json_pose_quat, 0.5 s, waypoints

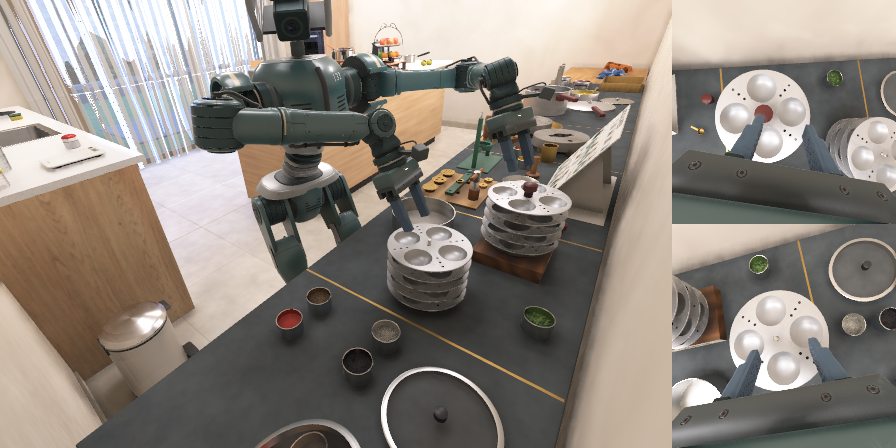R 512 -28 978, 45 13 -88, 27 -96 0, 64. L 565 261 1036, 47 -3 -88, -6 -100 1, 52. Base. Camera 925 -500 1350, -72 46 -52, 58 81 -7
{"right": {"position": [0.512, -0.028, 0.978], "rotation": [0.035, -0.961, -0.131, -0.241], "gripper": 0.064}, "left": {"position": [0.565, 0.261, 1.036], "rotation": [0.011, 0.970, -0.028, 0.240], "gripper": 0.052}, "base": [0.000, 0.000, 0.000]}

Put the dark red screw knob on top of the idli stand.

{"right": {"position": [0.481, -0.133, 0.949], "rotation": [0.020, -0.967, -0.075, -0.241]}, "left": {"position": [0.589, 0.383, 1.036], "rotation": [0.007, 0.970, -0.020, 0.243]}}
